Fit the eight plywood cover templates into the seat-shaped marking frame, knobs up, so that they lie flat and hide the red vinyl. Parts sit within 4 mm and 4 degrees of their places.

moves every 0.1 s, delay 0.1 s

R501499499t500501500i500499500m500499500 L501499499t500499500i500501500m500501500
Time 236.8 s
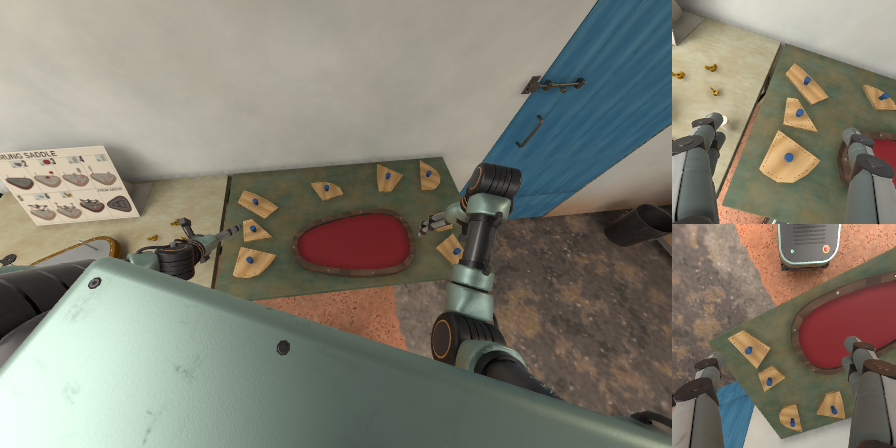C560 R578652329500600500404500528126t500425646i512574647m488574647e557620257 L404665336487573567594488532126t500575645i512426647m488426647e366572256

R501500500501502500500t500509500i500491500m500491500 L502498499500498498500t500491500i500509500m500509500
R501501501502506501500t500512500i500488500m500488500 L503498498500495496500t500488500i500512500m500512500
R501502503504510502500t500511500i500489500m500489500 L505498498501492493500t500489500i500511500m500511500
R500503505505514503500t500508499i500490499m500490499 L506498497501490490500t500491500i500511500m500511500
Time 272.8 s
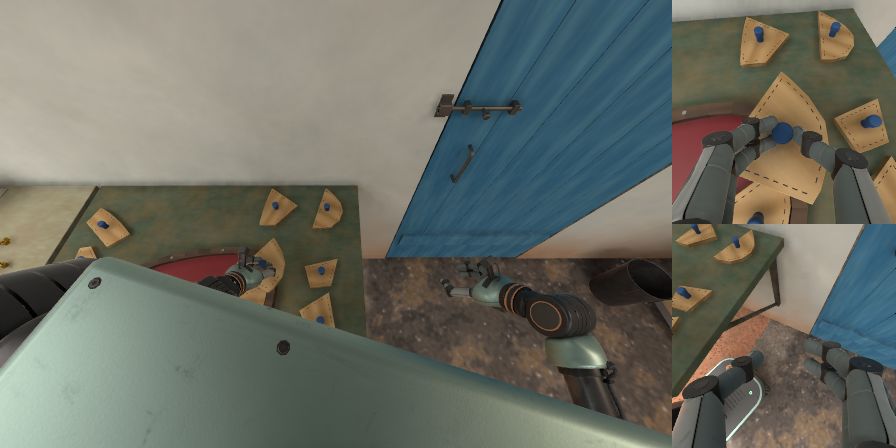C560 R576654301470578555588500548044t500469646i512530647m488529646e594613190 L444668314511578561598500482013t500516645i512485646m488485646e398601212

L486501499500480500500
L486502499500480500500
L486502499500481500500
L486503499500481500500
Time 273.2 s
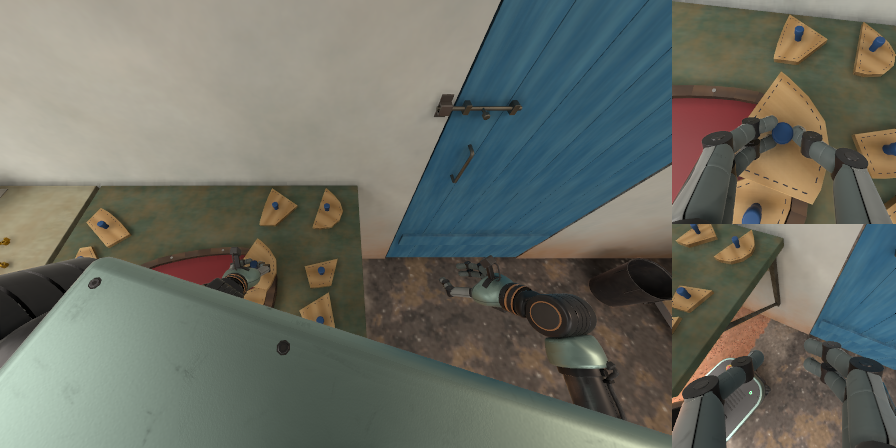C560 R576654301470578555588500548044t500469646i512530647m488529646e594613189 L437668314494578562599499510013t500516645i512485646m488485646e407604208

L486503499500481500500
L486504500500480500500
L486504500500480500500
L486505500500481500500
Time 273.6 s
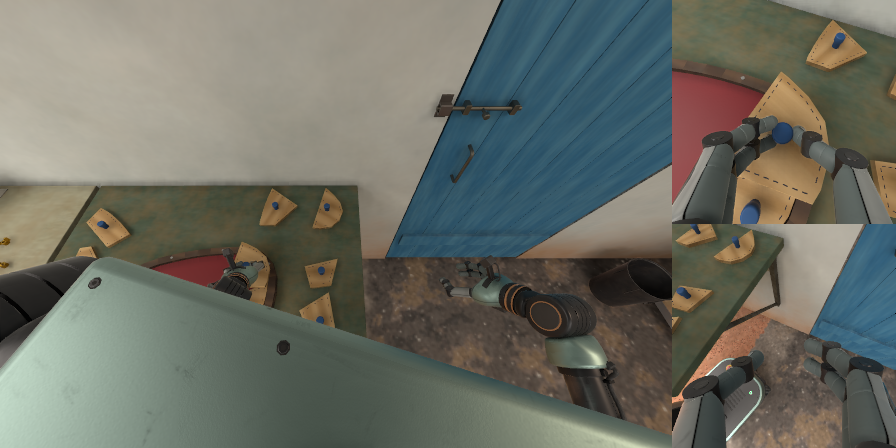C560 R576654301470578555588500548044t500469646i512530647m488529646e594613190 L431670313478578558593499537013t500516645i512485646m488485646e415608207

L486506499499482500500
L488507500499483500500
L490509500500486500500
L493510500500490500500
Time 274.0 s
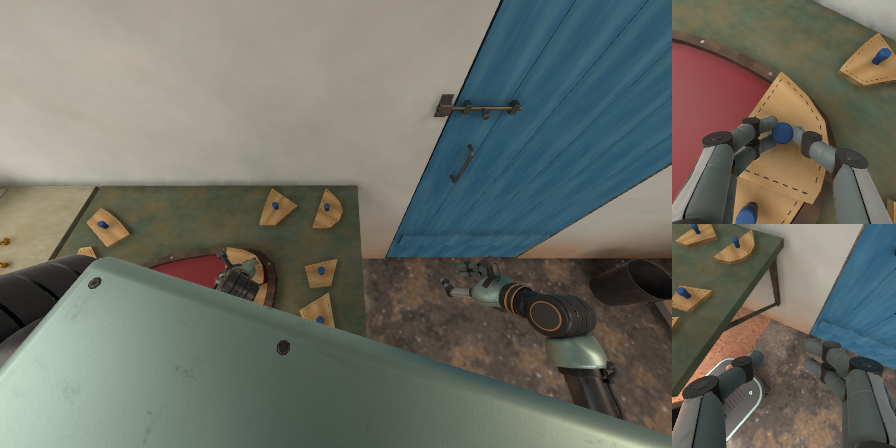C560 R576654301470578555588500548044t500469646i512530647m488529646e594613189 L425673313464579550580499560013t500516645i512485646m488485646e420613211

L495509499500494500500
L498505499
hold
hold
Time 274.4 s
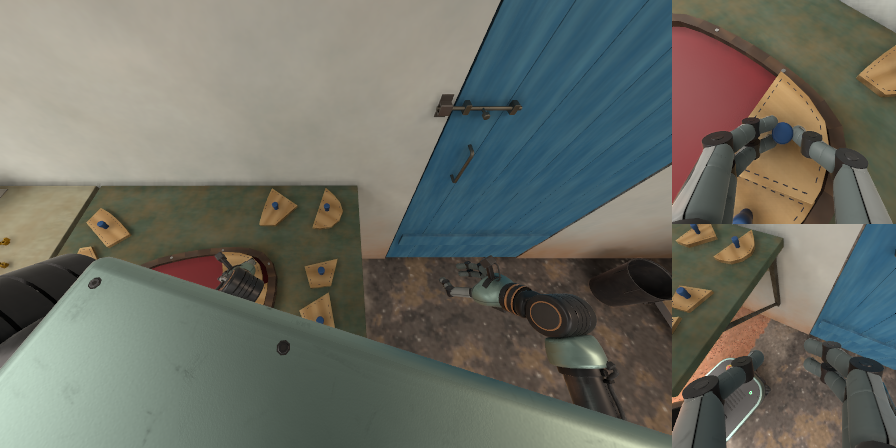C560 R576654301470578555588500548044t500469646i512530647m488529646e594613189 L423676313459579546574499567013t500516645i512485646m488485646e421615213

hold
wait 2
L498502500501501499500
L497505501502503497500
L497507500
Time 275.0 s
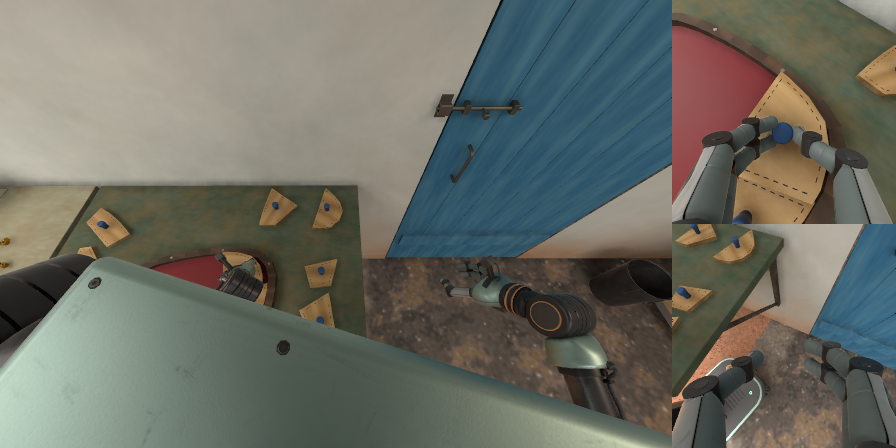C560 R576654301470578555588500548044t500469646i512530647m488529646e594613189 L423677313460579547575498567013t500516645i512485646m488485646e420614213

L498507499
L499507499
L501506500
L503506500
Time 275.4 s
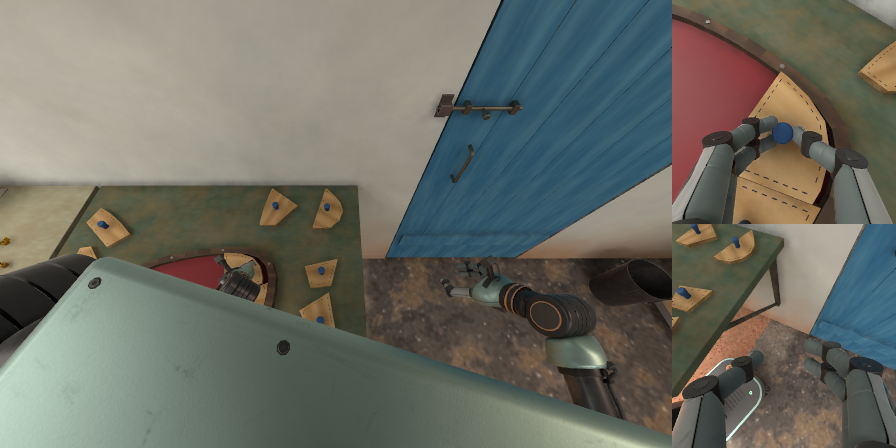C560 R576654301470578555588500548044t500469646i512530647m488529646e594613189 L422680313462579548576496565013t500516645i512485646m488485646e418614213

L504505500
L505503501
L506501501
L505501501
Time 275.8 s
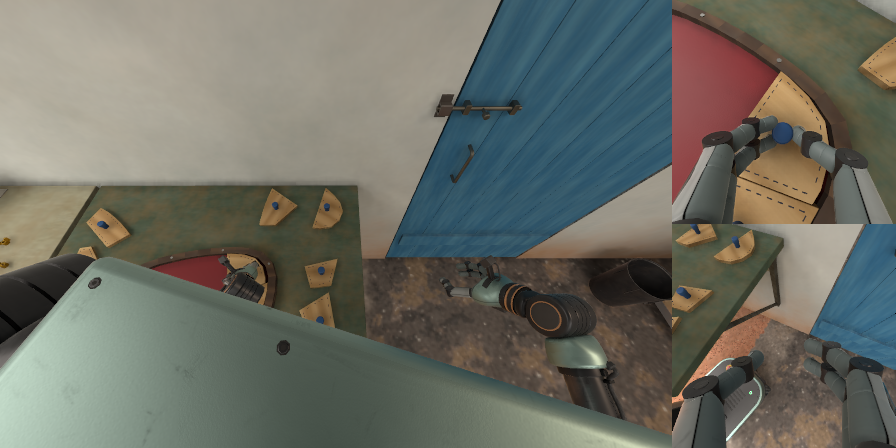C560 R576654301470578555588500548044t500469646i512530647m488529646e594613189 L424682314462579548576496565013t500516645i512485646m488485646e421615213

L503501501
hold
hold
hold
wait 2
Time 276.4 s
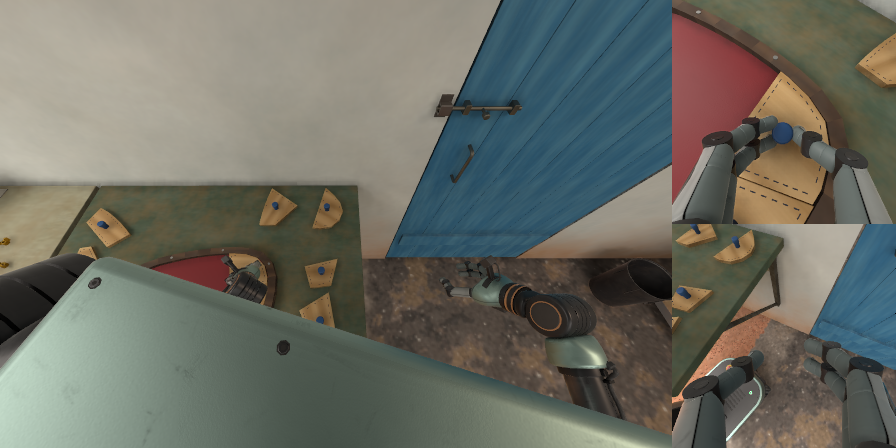C560 R576654301470578555588500548044t500469646i512530647m488529646e594613189 L425683314462579548576496565013t500516645i512485646m488485646e423616213

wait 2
L500501499t500492497i500506498m500506498
Lt500499500i500501500m500501500
Lt500502500i500499500m500499500
L499500500t500503500i500497500m500497500
L499500500t500504500i500496500m500496500
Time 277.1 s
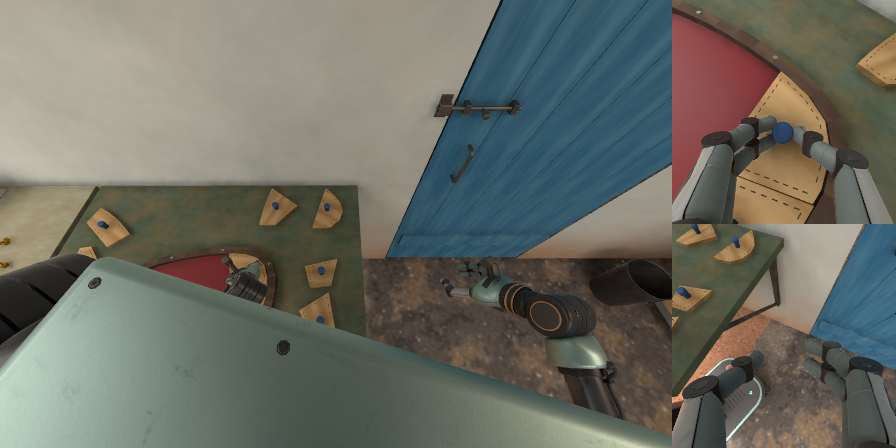C560 R576654301470578555588500548044t500469646i512530647m488529646e594613190 L425683314462579548576496565017t500518646i512483646m488484646e423615213

Lt500508500i500492500m500491500
Lt500512500i500488500m500488500
Lm500488501
Lm500490501
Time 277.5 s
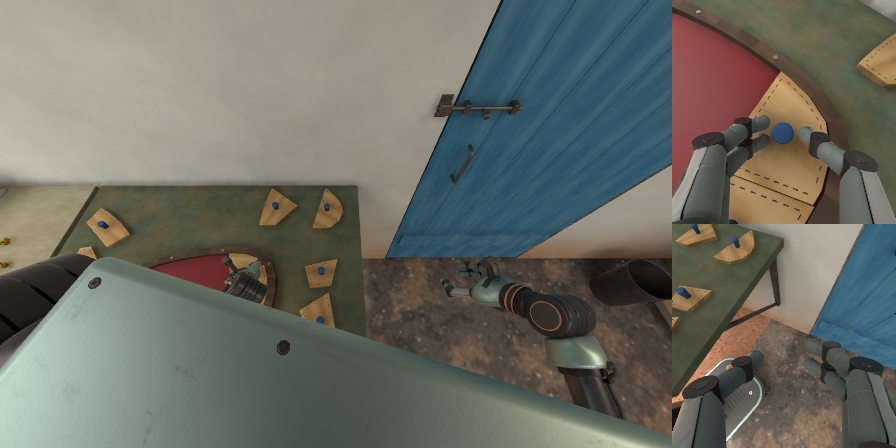C560 R576654301470578555588500548044t500469646i512530647m488529646e594613189 L425683314462579548576496565035t500527646i512475646m488475646e423615213

Lm500492501
L500494500m500494500
L500482500
L502471502m500501500
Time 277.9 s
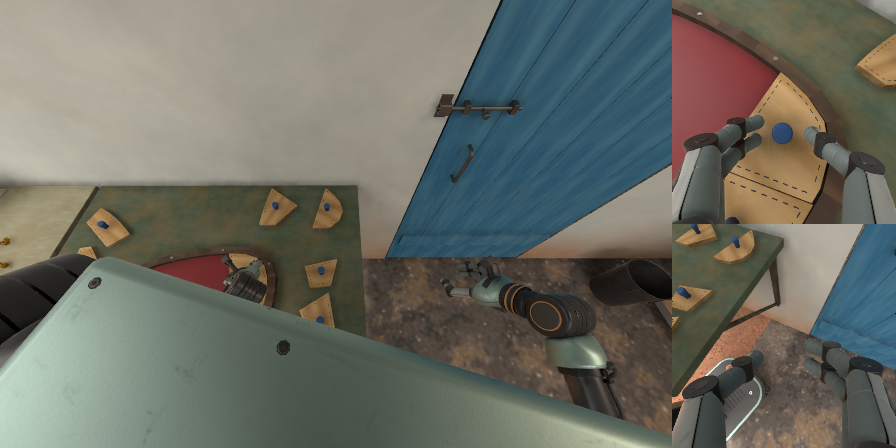C560 R576654301470578555588500548044t500469646i512530647m488529646e594613189 L426681314462579548576496565045t500531646i512471646m488467647e423615213

L507466508m500503500
L513469519501501501500
L517475533m500502500
L518484543501501502500
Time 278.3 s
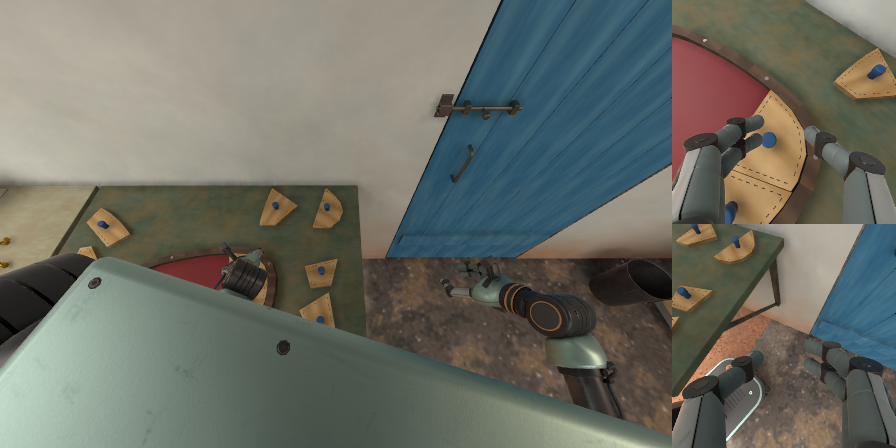C560 R576654301470578555588500548044t500469646i512530647m488529646e594613190 L429668319462578549576496565044t500531646i512471646m488469647e426617214

L517491548500502502500m500501500
L516496550500502502500
L515499550
L514502549501501501500
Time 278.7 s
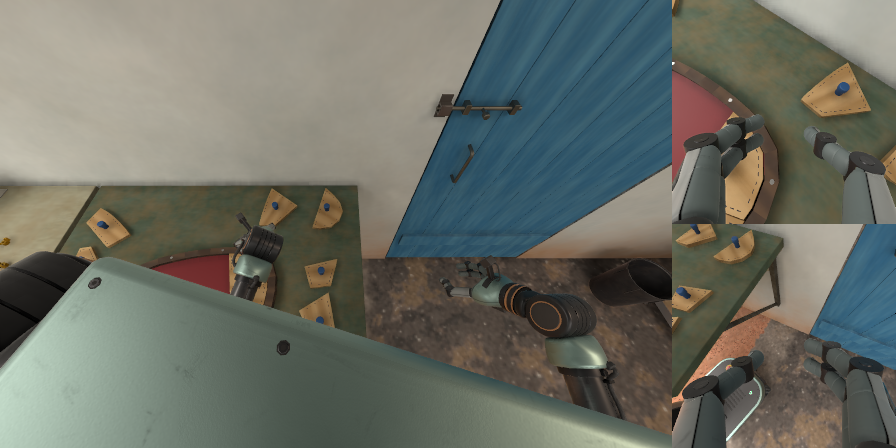C560 R576654301470578555588500548044t500469646i512530647m488529646e594613189 L436665339461577550578498563044t500531646i512471646m488470647e436626231

L513504548501502501500
L512507548501502502500
L511509548
L510512546501501501500
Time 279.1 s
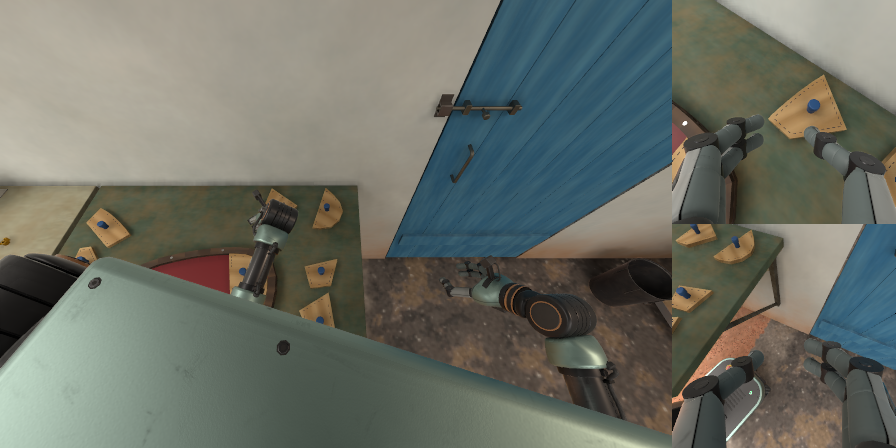C560 R576654301470578555588500548044t500469646i512530647m488529646e594613189 L442668359460576551579500562044t500531646i512471646m488470647e442629251

L507514540
L504515531501501501500
L501513518501501500500
L499509510
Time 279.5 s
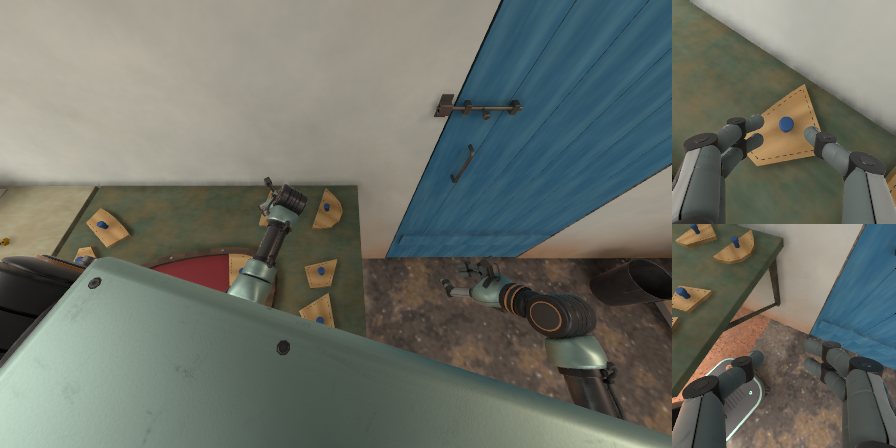C560 R576654300470578555588500548044t500469646i512530647m488529646e594613189 L444673375459575552579500561044t500531646i512471646m488470647e445628266

L499504503
hold
hold
hold
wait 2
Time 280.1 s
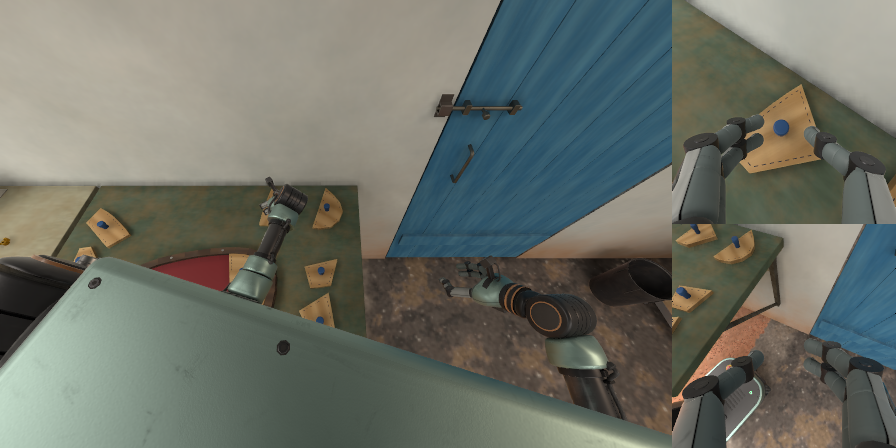C560 R576654301470578555588500548044t500469646i512530647m488529646e594613189 L444675376460575553580500561044t500531646i512471646m488470647e445628269

L498499498
hold
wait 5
L497508502t500495500i500504501m500505500
L496516505
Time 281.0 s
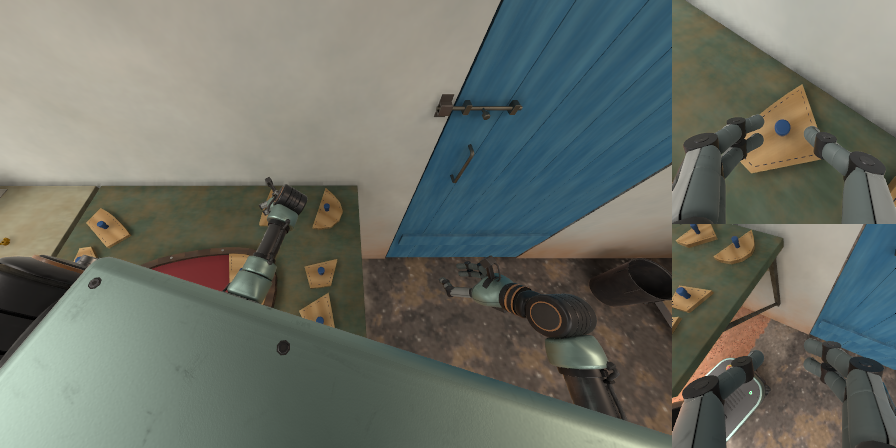C560 R576654301470578555588500548044t500469646i512530647m488529646e594613189 L444675376460575553580500561044t500531646i512471646m488470647e445628269

L495519506t500495500i500504500m500505500
L495517506500500500500t500495500i500506500m500505500
L496513504t500495500i500506500m500505500
L498508502t500495500m500505500
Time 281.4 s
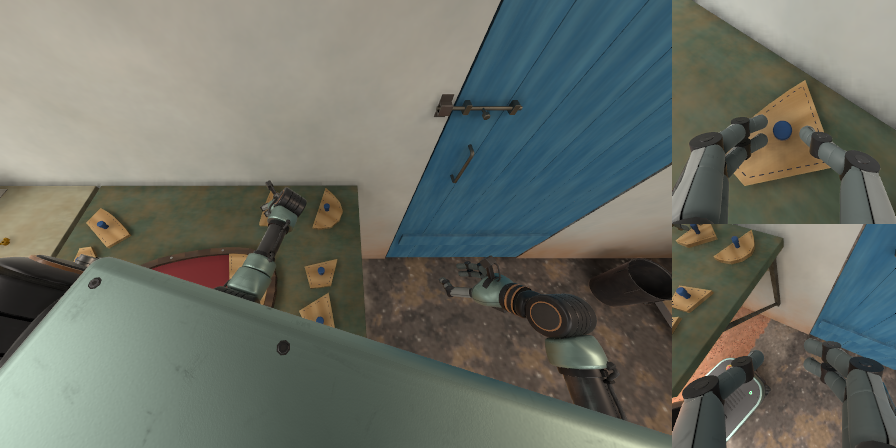C560 R576654301470578555588500548044t500469646i512530647m488529646e594613189 L442683378460575553580500561033t500525646i512475647m488475647e444627272

Lt500495500i500505500m500505500
L499500500t500495500i500506500m500505500
Lt500495500i500506500m500505500
Lt500495500i500506500m500505500
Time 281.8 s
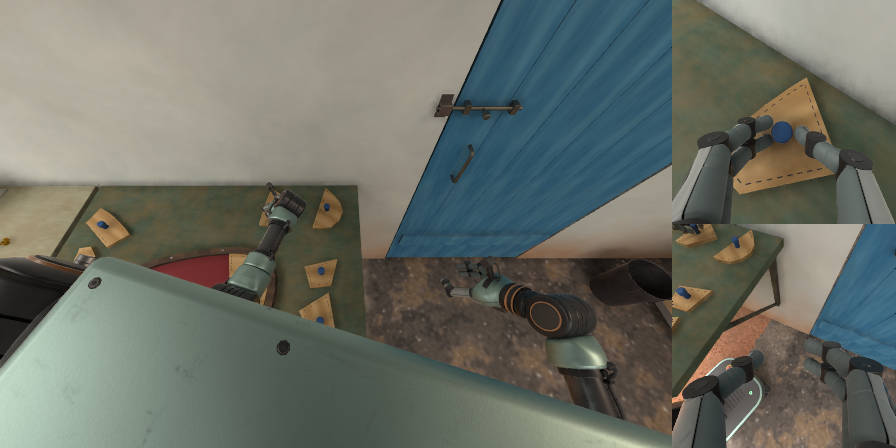C560 R576654301470578555588500548044t500469646i512530647m488529646e594613189 L442685379460575553580500561021t500519645i512481647m488481647e444627273

Lt500498500i500506500m500505500
Li500502500m500501500
Lt500493497i500506497m500505498
Lt500486494i500510495m500509496
Lt500481492i500514494m500513495
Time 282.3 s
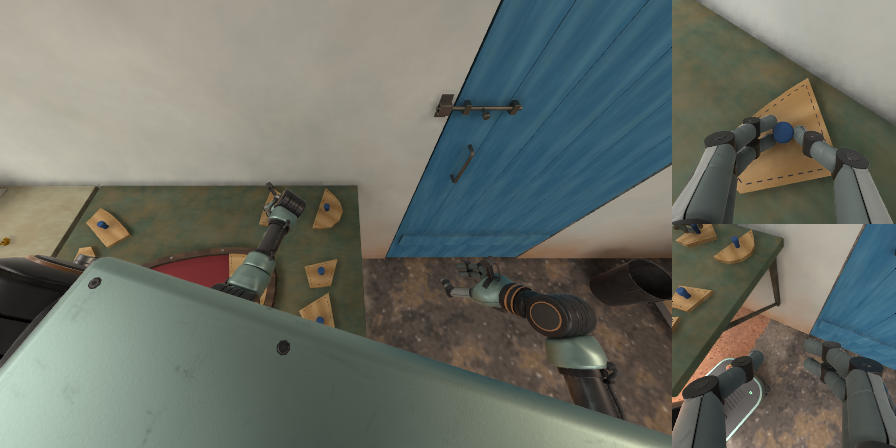C560 R576654301470578555588500548044t500469646i512530647m488529646e594613189 L442685379460575553580500561015t500517646i512485647m488485647e444627273

Lm500512495
hold
hold
L501490494500503500500
L502482488500507500500
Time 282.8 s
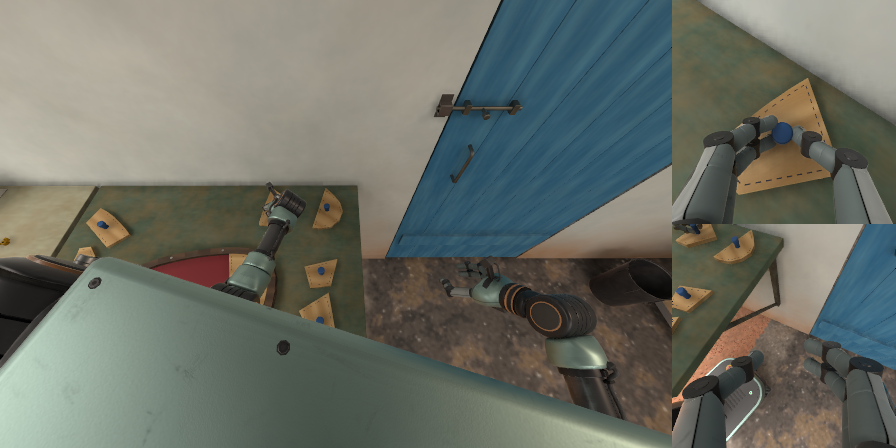C560 R576654301470578555588500548044t500469646i512530647m488529646e594613189 L442685379460575553580500561013t500515645i512485647m488485646e444627273

L504479481500512500500
L505481476500515500500
L507483472500518500500
L507485472500520500500
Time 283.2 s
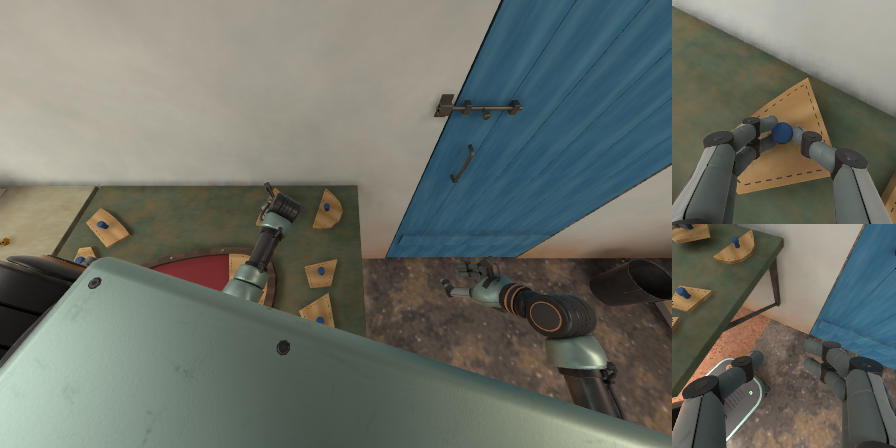C560 R576654300470578555588500548044t500469646i512530647m488529646e594613189 L444678373468575558588500548013t500515645i512485647m488485646e440629262

L507487471500521500500
L507489471500520500500
L508490470500520500500
L508491470500520500500
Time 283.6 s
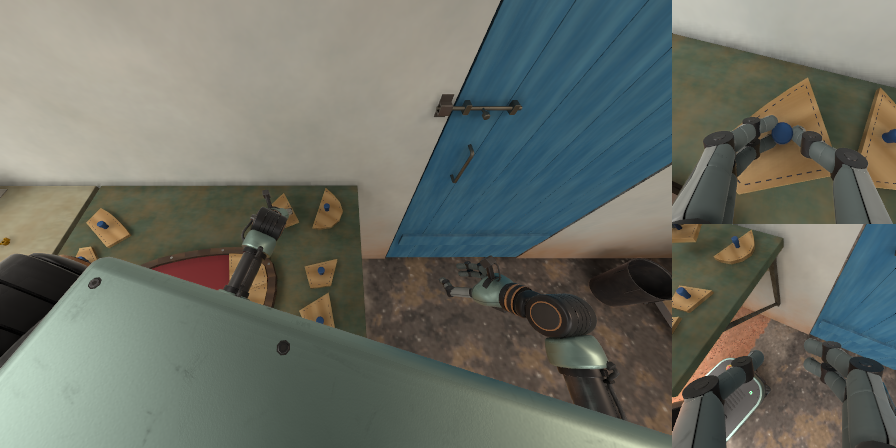C560 R576654301470578555588500548044t500469646i512530647m488529646e594613189 L448672361486575565598500521013t500515645i512485647m488485646e432629248

L507491470500521500500
L507492471500520500500
L507493471500520499500
L507494471500520499500
